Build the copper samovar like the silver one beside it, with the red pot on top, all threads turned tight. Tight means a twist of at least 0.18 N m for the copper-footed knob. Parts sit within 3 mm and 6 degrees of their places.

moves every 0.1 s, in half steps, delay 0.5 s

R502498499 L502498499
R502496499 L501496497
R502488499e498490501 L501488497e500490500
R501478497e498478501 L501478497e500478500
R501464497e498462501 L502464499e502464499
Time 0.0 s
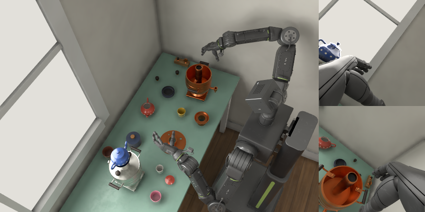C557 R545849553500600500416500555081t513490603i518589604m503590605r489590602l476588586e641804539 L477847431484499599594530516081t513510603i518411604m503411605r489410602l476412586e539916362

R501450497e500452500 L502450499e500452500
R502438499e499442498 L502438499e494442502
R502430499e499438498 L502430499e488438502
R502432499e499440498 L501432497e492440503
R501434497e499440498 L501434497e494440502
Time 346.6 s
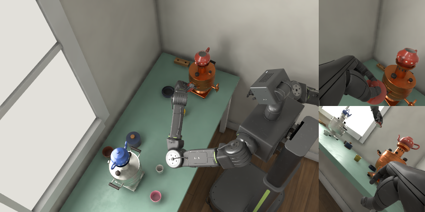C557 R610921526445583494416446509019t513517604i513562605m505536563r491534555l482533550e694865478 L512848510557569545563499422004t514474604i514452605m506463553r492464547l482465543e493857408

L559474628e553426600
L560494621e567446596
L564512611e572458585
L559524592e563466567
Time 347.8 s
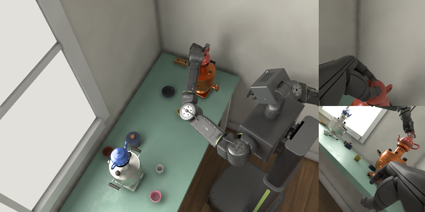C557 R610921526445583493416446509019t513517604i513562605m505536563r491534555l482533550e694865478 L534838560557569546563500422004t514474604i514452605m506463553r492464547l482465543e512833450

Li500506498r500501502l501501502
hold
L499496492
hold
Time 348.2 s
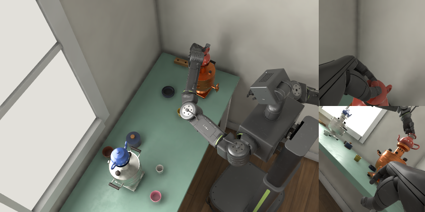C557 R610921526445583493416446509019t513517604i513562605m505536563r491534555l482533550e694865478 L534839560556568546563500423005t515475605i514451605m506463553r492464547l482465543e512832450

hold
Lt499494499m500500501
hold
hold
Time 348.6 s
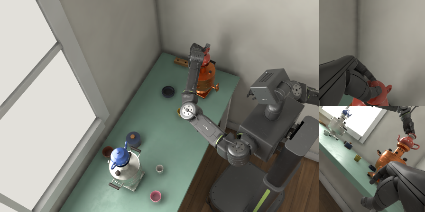C557 R610921526445583493416446509019t513517604i513562605m505536563r491534555l482533550e694865478 L534839560556568547563501423005t515475604i513451605m506463555r492465549l482466545e512832450

L501500497
L501502497501500504500
L501504497502500506500e498492501
L501504497503500508500e496486501
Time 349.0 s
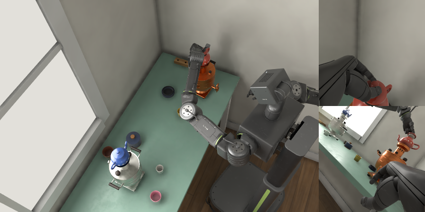C557 R610921526445583493416446509019t513517604i513562605m505536563r491534555l482533550e694865478 L534838560556568547563501423005t514475604i513451605m506463555r492465549l482466545e512832449

L501504497503500508500e496486499
L501504497503500508500e496484499
L501504497503500508500e495484498
L501504497503500508500e496482499
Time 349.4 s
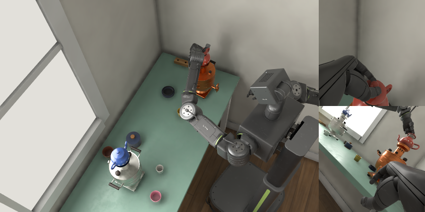C557 R610921526445583493416446509019t513517604i513562605m505536563r491534555l482533550e694865478 L534839560556569547563502423005t513475604i513451605m506463556r492465549l482466545e512832449

L501504496503500508500e496486499
L501506496e496486499
Le498490501
L501504496
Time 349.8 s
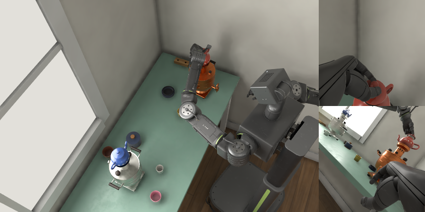C557 R610921526445583493416446509019t513517604i513562605m505536563r491534555l482533550e694865478 L534840560553570548563505423005t513475604i513451605m506463556r492465549l482466545e511830449

L501504496e498488501
L501506496
L501504496
L501504496
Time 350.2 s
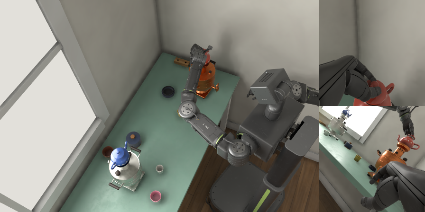C557 R610921526445583493416446509019t513517604i513562605m505536563r491534555l482533550e694865478 L534841560550572548563508423005t513475604i513451605m506463556r492465549l482466545e510828448

hold
L501504496
L501504497
L501504497t499494498
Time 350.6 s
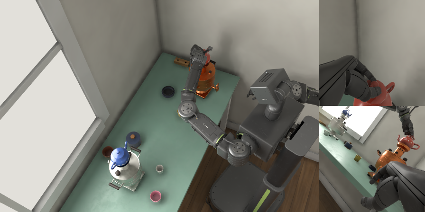C557 R610921526445583493416446509019t513517604i513562605m505536563r491534555l482533550e694865478 L534842560550572548563508423005t513475604i513451605m506463556r492465549l482466545e509827448

L499504498
hold
L499502496
hold
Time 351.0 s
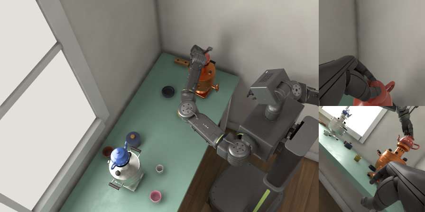C557 R610921526445583493416446509019t513517604i513562605m505536563r491534555l482533550e695865478 L534843560550572548563508423005t513475604i513451605m506463556r492465549l482466545e509827448

L501500496
hold
hold
Lt500497499i501504499
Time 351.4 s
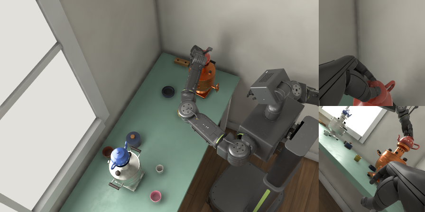C557 R610921526445583493416446509019t513517604i513562605m505536563r491534555l482533550e695865478 L534844560550572548563508423005t513474604i513451605m506463556r492465549l482466545e509828448

Lt500499500i500501500
Lt500501500i500499500
Lt500502500i500499500
Lt500502500i500498500
Lt500503500i500497500
Lt499507500i499490499m500500502r500500502l500500501
Lt499509500i499489499r500502503l500501502
Lt500506501r500502503l500502503
Lt500502500m500500502r500502503
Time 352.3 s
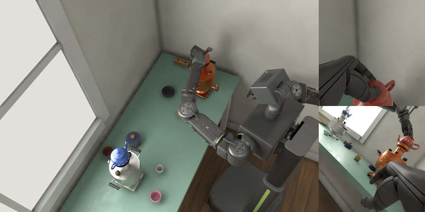C557 R610921526445583493416446509019t513517604i513562605m505536563r491534555l482533550e695865478 L534844560550572548563508423008t513476604i513449606m506463556r492465549l482466545e509828448

Lm500501504r500500502l501501502
hold
Lm500501503r500500501
Lr500500501l500500501
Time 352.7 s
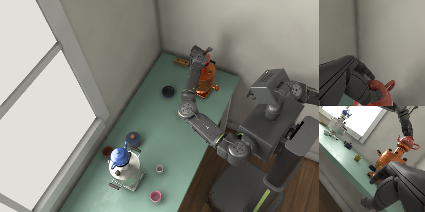C557 R610921526445583493416446509019t513517604i513562605m505536563r491534555l482533550e695865478 L534844560550572548563508423021t512484604i512439605m506463557r492466552l482467547e509828448

L497494492r500500501
L488484485
L476468474r500499501l500499501
L462452462
L452438451
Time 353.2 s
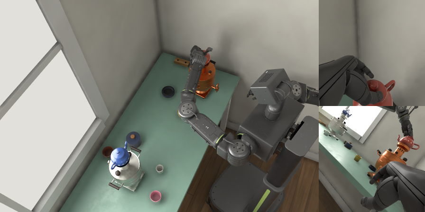C557 R610921526445583493416446509019t513517604i513562605m505536563r491534555l482533550e695865478 L534844560550572548563508423020t513483604i512438605m506464562r492467554l483468549e509828448

L445432445
L445434445
L452442451
L464456462
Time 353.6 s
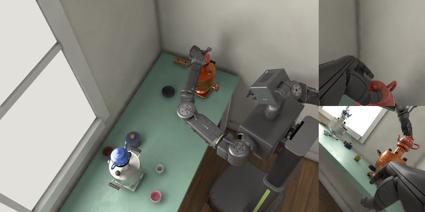C557 R610921526445583493416446509019t513517604i513562605m505536563r491534555l482533550e695865478 L531840557550572549563508423020t513483604i512438605m506464562r492466555l482467550e506826445

L479472476
hold
hold
hold
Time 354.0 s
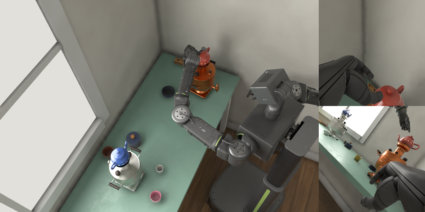C557 R610921526445583493416446509019t513517604i513562605m505536563r491534555l482533550e694865478 L523830549550572549563508423020t513483604i512438605m506464562r492466555l482467550e500823439

hold
hold
hold
hold
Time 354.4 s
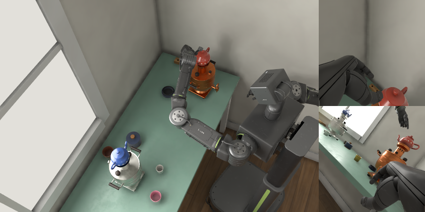C557 R610921526445583493416446509019t513517604i513562605m505536563r491534555l482533550e694865478 L520827547550572548563508423020t513483604i512438605m506464562r492466555l482467550e498821436

hold
hold
hold
hold
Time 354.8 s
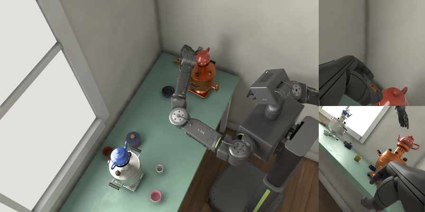C557 R610921526445583493416446509019t513517604i513562605m505536563r491534555l482533550e695865478 L520827547550572548563508423020t513483604i512438605m506464562r492466555l482467550e498821436

hold
hold
hold
hold
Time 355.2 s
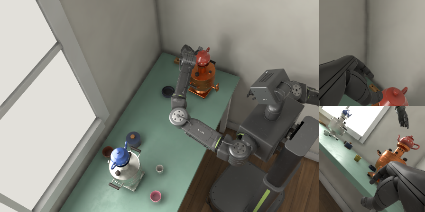C557 R610921526445583493416446509019t513517604i513562605m505536563r491534555l482533550e695865478 L520827547550572548563508423020t513483604i512438605m506464562r492466555l482467550e498821436

done
